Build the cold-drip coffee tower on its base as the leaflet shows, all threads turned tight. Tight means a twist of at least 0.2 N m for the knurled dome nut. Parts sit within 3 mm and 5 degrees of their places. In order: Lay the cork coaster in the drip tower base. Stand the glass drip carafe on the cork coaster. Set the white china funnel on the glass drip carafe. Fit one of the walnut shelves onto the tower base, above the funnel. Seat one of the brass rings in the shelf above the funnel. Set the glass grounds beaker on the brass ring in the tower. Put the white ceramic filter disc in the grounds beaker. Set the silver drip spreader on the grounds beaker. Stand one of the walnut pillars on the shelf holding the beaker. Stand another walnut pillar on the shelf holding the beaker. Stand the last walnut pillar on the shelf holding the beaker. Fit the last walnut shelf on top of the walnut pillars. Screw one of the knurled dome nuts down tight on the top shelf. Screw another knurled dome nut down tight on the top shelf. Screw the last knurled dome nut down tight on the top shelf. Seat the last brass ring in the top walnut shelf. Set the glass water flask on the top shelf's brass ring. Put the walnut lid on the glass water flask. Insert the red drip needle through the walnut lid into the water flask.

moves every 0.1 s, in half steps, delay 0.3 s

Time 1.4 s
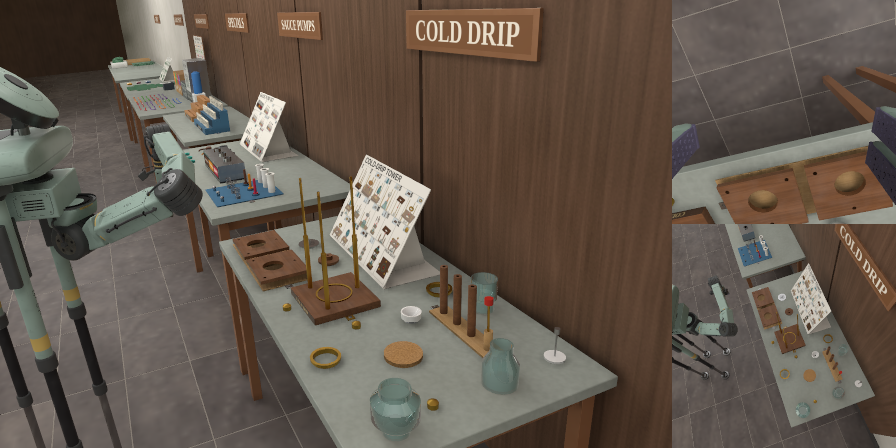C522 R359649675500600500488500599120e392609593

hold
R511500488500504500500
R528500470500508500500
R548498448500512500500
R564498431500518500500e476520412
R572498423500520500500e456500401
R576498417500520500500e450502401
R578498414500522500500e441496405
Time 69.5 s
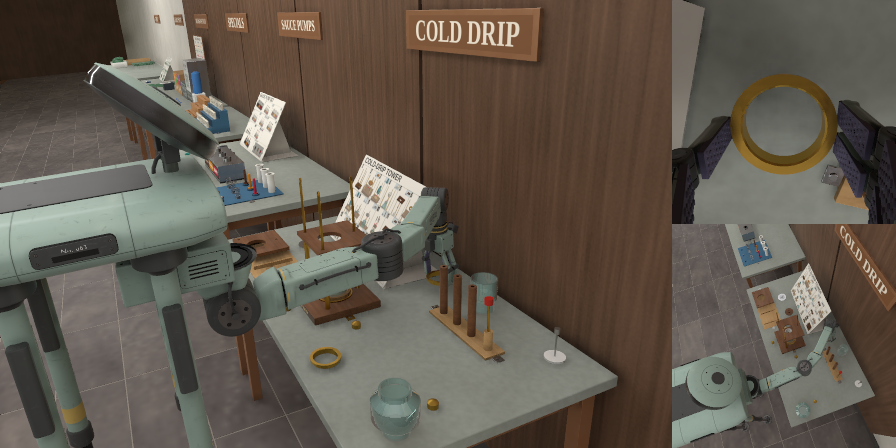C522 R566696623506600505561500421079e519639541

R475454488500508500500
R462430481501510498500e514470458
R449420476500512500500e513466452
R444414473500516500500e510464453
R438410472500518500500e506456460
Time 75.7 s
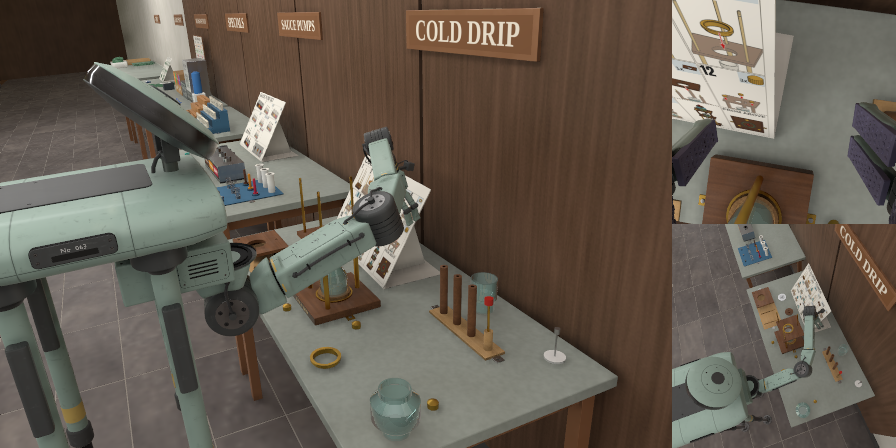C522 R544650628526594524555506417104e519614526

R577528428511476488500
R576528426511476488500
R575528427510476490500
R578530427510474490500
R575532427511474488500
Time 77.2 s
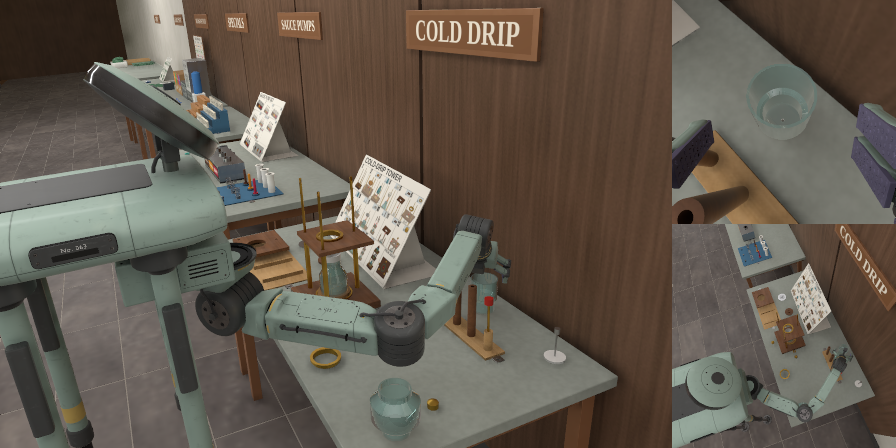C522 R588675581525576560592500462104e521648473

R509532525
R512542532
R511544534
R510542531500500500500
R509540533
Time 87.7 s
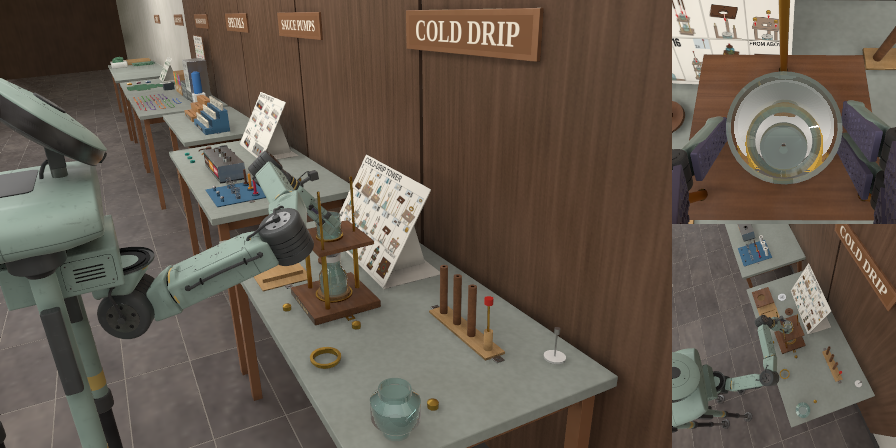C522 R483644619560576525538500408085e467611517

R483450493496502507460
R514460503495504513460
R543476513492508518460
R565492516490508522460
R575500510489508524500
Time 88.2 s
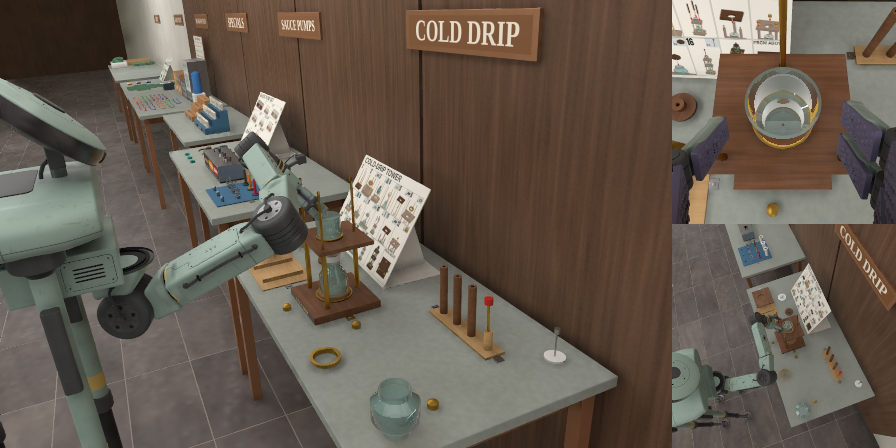C522 R478631616556580522537500407080e464605518

R583514487490510526500
R587528468491512529500
R576542458492510527500
R564550460494510522500
R543544469497508514500
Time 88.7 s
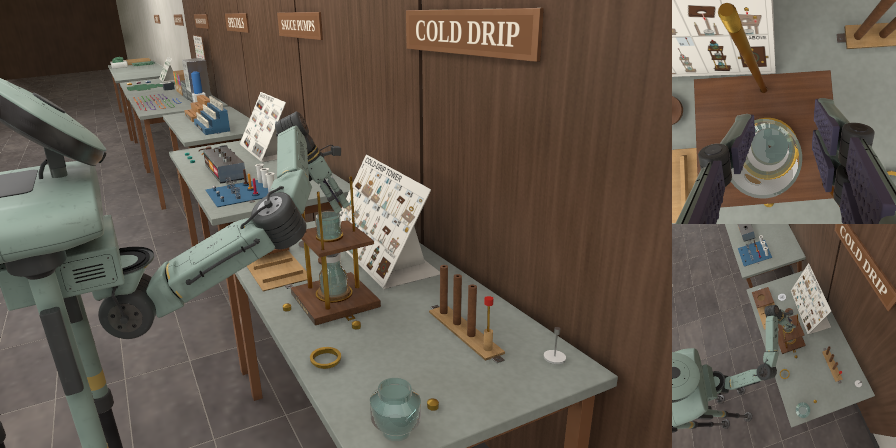C522 R498632615537592510529499404040e464608526

R528534479497504510500
R513518489
R505508496
hold
hold
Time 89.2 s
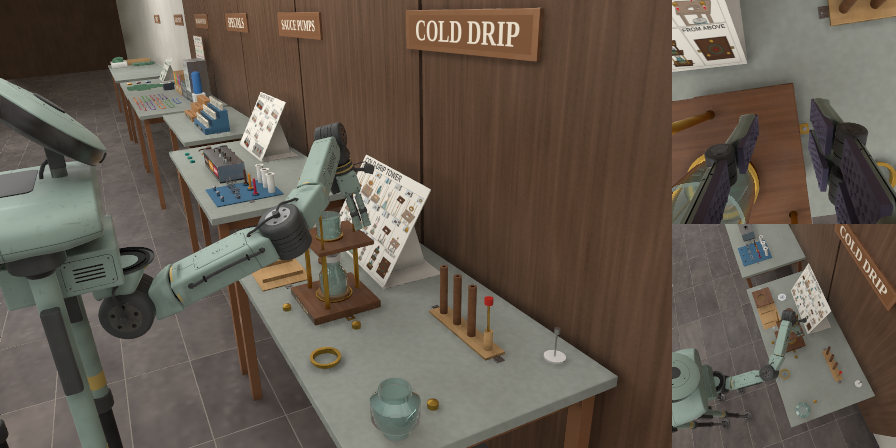C522 R508642608524597505524499403040e466613525

B501500499
B505502495
B514507486
B525512476
B535516466
B543519457
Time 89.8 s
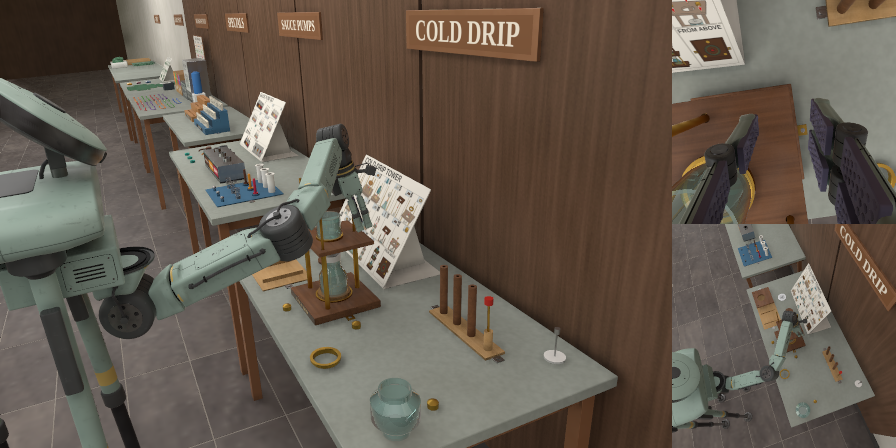C522 R510642607525597505523499403040e469613524

B552523449
B558525443
B561526440
B562526438
B563527438
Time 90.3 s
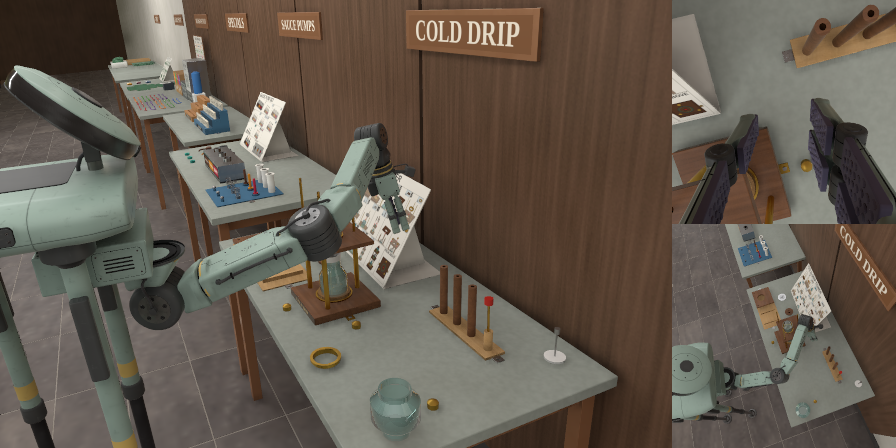C522 R543642596525597501508499400040e491613520

B561526440
B558525443
B553523447
B548521452
B539517461
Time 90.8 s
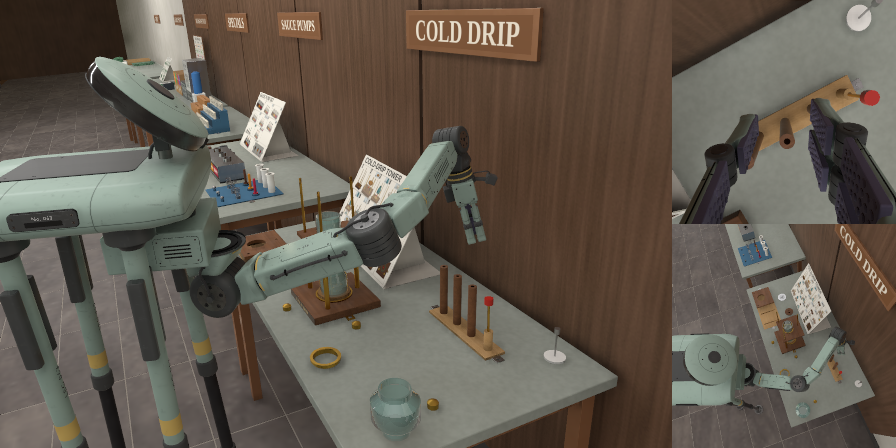C522 R588643570524597495486499401040e520614507

B529513471
B519509480
B509505491
hold
hold
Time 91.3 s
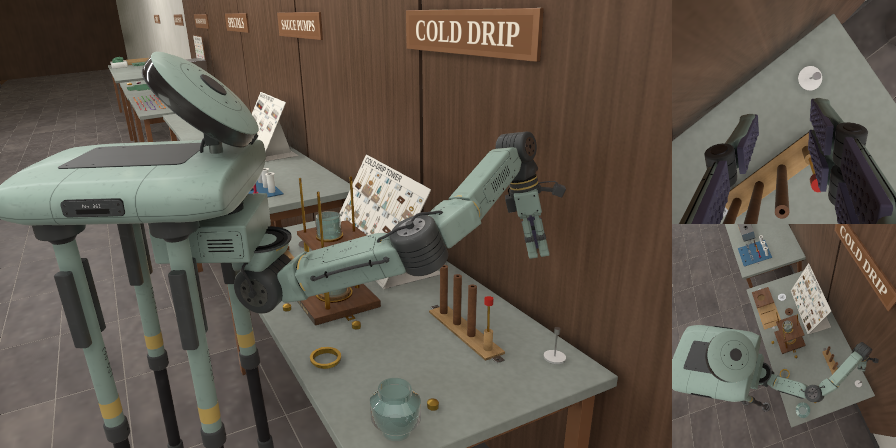C522 R614643548523597492472499404040e536614496

hold
hold
hold
hold
R504522492502502504500
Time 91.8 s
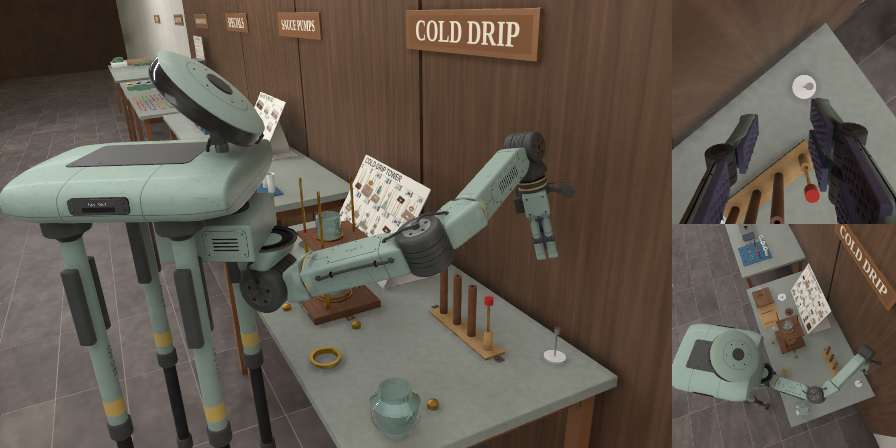C522 R615643547523597491471499404040e536614496

R508546482504504508500
R511570472504506514500
R513584468506506516500
R513592468506506516500
R515594466506508516500
R513588468506506516500
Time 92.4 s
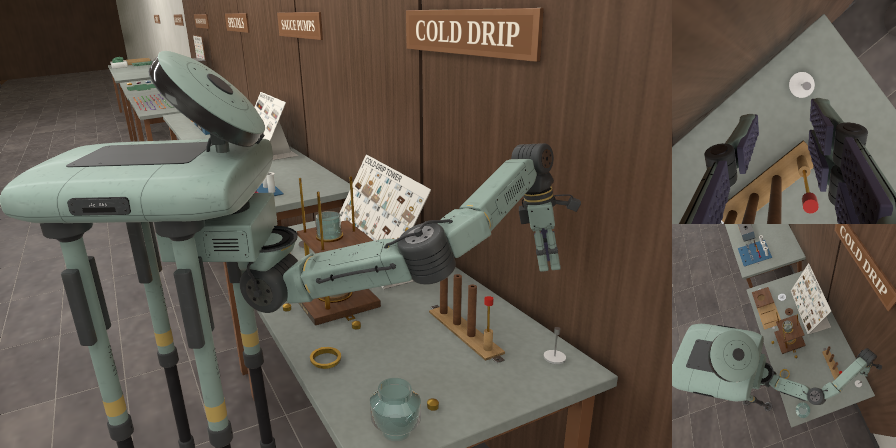C522 R617653542516598493468499405040e538620495

R511580472506506514500
R507562480504504510500
R506542488502504506500
R502520494
hold
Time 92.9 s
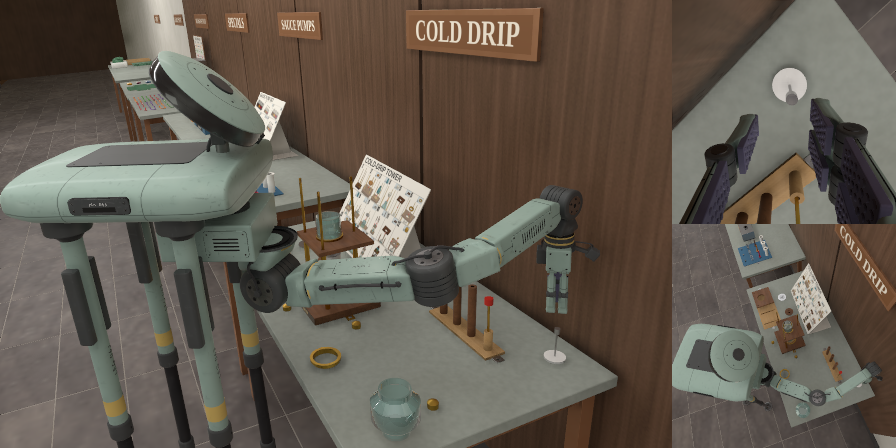C522 R621676534502600499463500407040e540632495

R500500498
hold
R500504500
R500522500
R498540500
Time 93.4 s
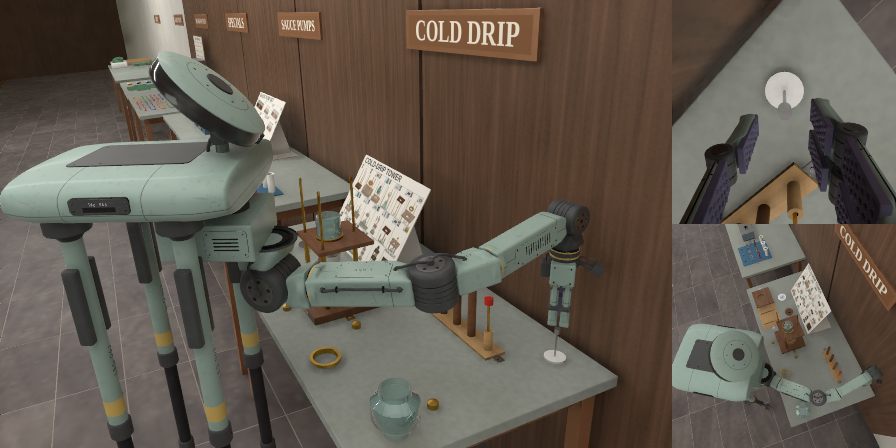C522 R621680533500600500462500408040e540633495

R498548498
R498542498
R498526500
R500508500
hold
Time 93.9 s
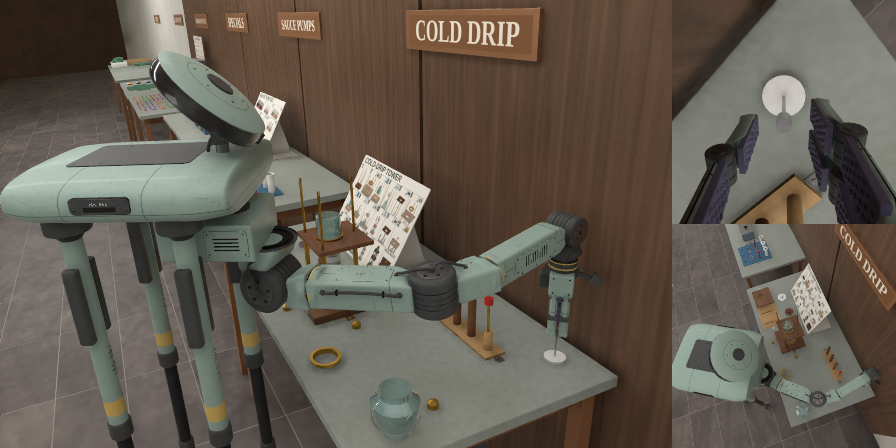C522 R621689533500600499462500408040e540638493

R500500500500500500466
hold
hold
hold
hold
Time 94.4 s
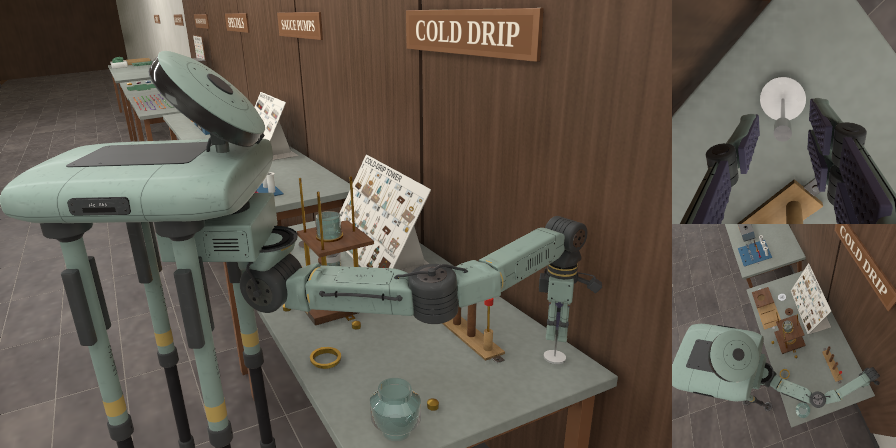C522 R621690533500600499462500408033e540638493

hold
hold
hold
R500496500
R500476500
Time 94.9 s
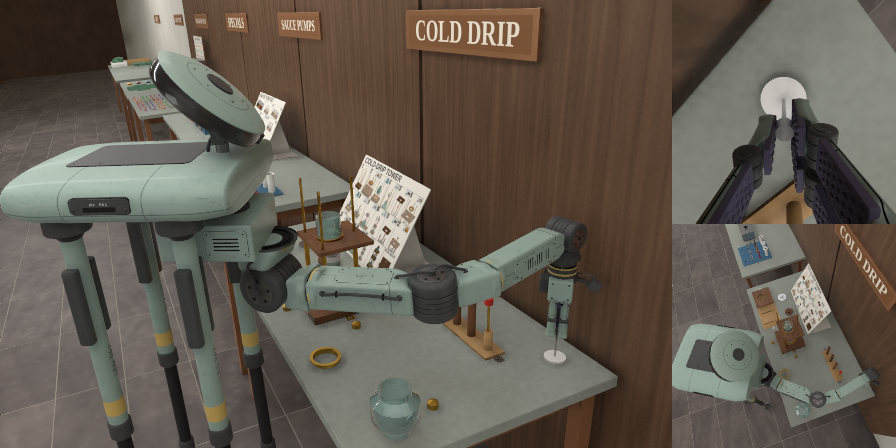C522 R621690533500600499462500408011e540638493

R500454500
R498436498
R492430496500498502500
R480420491
R468410485500496502500
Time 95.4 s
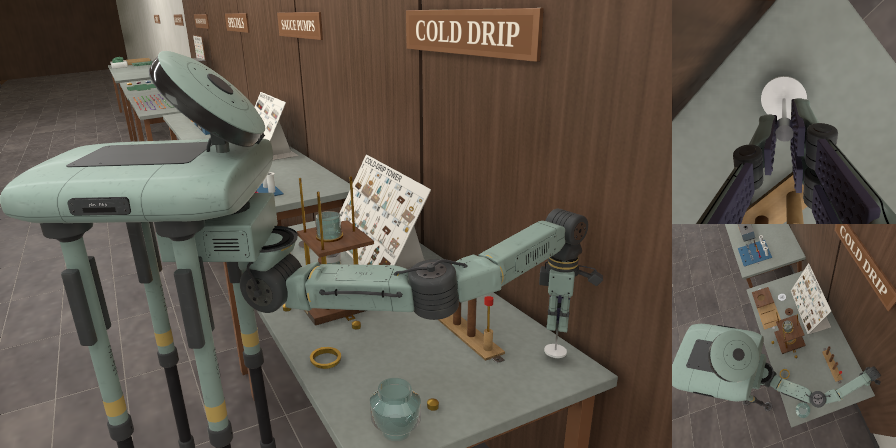C522 R620682533501600499462500408010e540634493

R457406479500496502500e477444471
R451406477502496502500e473438467
R447406475e465428465
R447408477502498502500e461434469
R445410479
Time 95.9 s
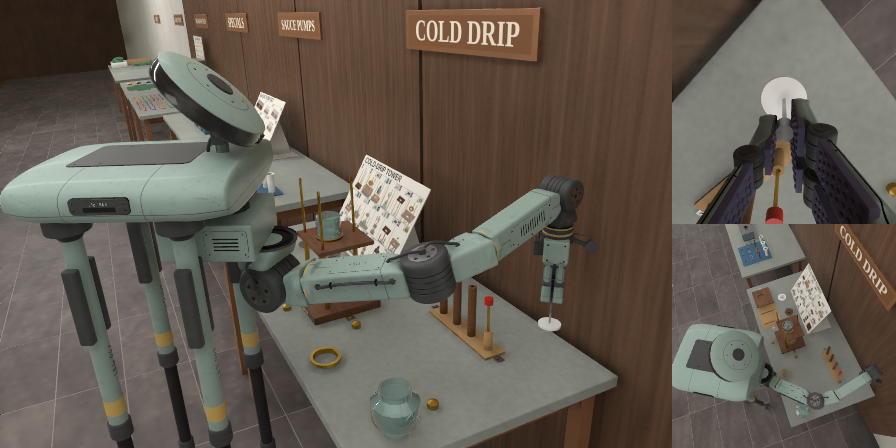C522 R612659529500600500465500407010e535621487

R443408479502498500500
R441408479500500498500
R444410483500500498500
R450416487500500498500
R458426489500502498500
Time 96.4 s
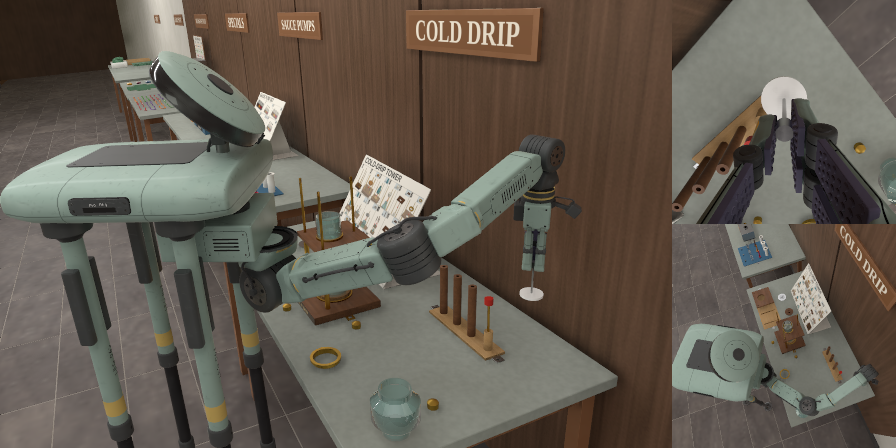C522 R597635523501600501466501406010e525606479

R468442491
R476460493
R488480498500500500500
hold
hold
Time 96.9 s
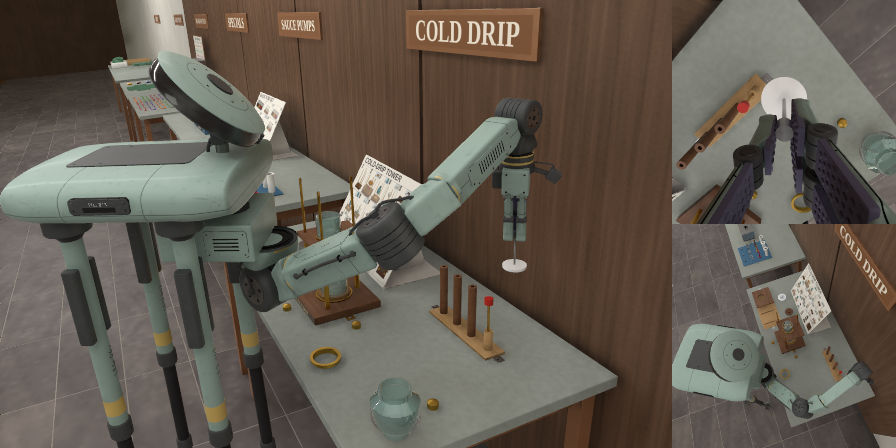C522 R587618520503600501465502406010e517598477

hold
B498501501
B492504503
B484508505
B476512508
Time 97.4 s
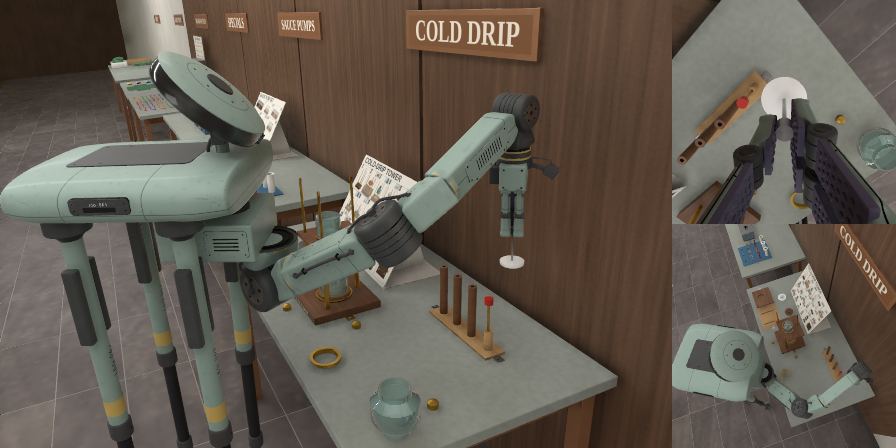C522 R586617521503600501465502406010e517597477

B468516511
B460521513
B454524515
B449526517
B445528519
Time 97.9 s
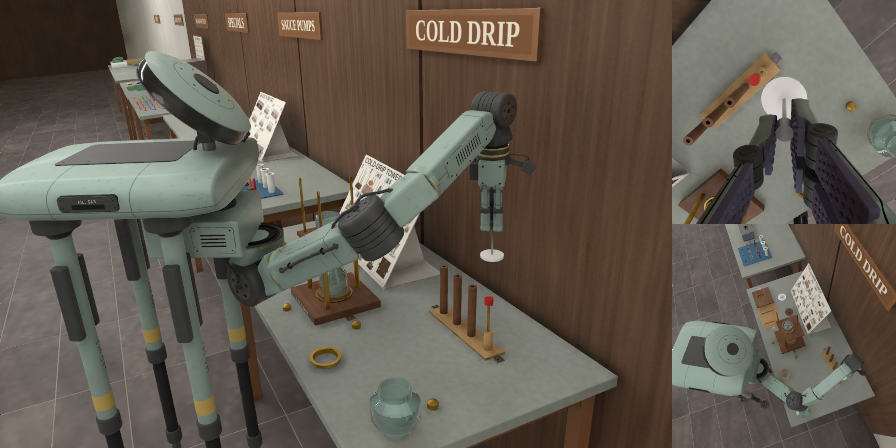C522 R574617535503600501468502405010e506597489

B440531520
B437532521
B436532521
B436532521
B436533521
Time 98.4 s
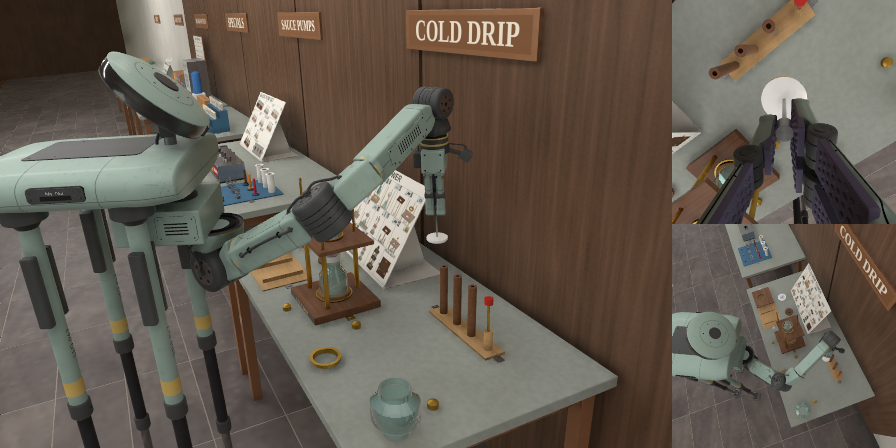C522 R546617566503600501475502403010e481597515

B438532521
B442530520
B445528519
B451525517
B455523515
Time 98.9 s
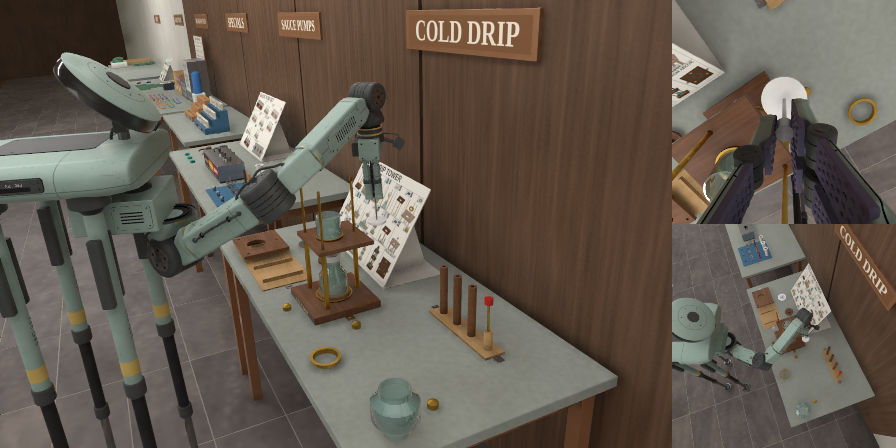C522 R512617598503600501482501402010e452597542

B462520513
B470515510
B478511507
R503502496 B486507505
hold
